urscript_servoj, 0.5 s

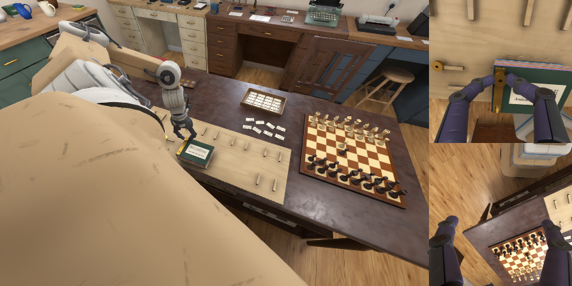R joints 131 37 -104 120 -84 33 81, 325 -248 351, 0 0 -100, 0 100 0, 126, tips 0 -74 146, 0 74 147. L joints 22 86 -51 122 -65 -18 -113, 206 457 74, 1 -1 -100, 60 -80 1, 14, tips 0 16 146, 0 -15 146. Torso joints 540. Base. Head 52 56. Camera 61 57 637, 34 44 -83, 79 -62 0
servoj([2.2838, 0.6378, -1.8140, 2.0889, -1.4588, 0.5743, 1.4155]) # right
rq_move(0) # right
set_thumb([0.000, -0.074, 0.146]) # right
set_index([0.000, 0.074, 0.147]) # right
servoj([0.3918, 1.5060, -0.8935, 2.1342, -1.1406, -0.3159, -1.9640]) # left
rq_move(226) # left
set_thumb([0.000, 0.016, 0.146]) # left
set_index([0.000, -0.015, 0.146]) # left
set_torso([0.540])
set_base([0.000, 0.000, 0.0000])
set_head([0.9081, 0.9790])

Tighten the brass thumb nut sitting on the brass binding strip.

servoj([0.3892, 1.5048, -0.8951, 2.1288, -1.1369, -0.3151, -2.3035]) # left
rq_move(255) # left
set_thumb([0.000, -0.005, 0.136]) # left
set_index([0.000, 0.015, 0.130]) # left
set_head([0.9064, 0.9785])
